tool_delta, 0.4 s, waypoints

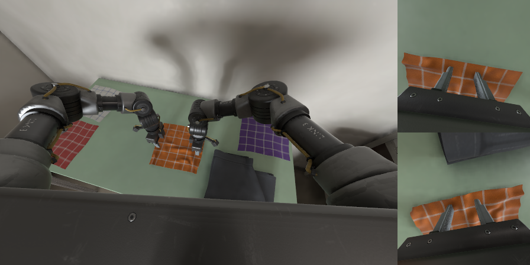R -1 694 330, -1 100 0, -20 0 -98, 50. L -220 695 376, 0 100 0, 21 0 98, 50. Base. Head 3 58. Camera 1516, 0 85 53, 100 0 0

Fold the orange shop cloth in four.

R500501506 L500499506 B500500500 E499500
